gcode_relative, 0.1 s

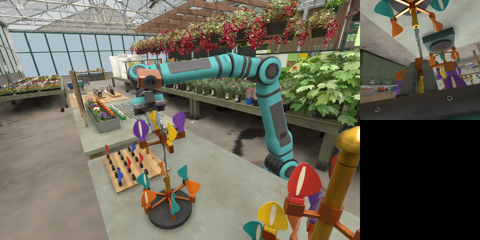R 712 -357 293, 36 62 -70, -86 50 0, 11. Base. Camera 1072 18 509, -75 -56 -35, -58 81 -5

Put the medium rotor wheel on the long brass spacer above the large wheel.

G91 G1 X0.1 Y-0.1 Z-20.0 A0.0 B0.0 C0.0 S0.0
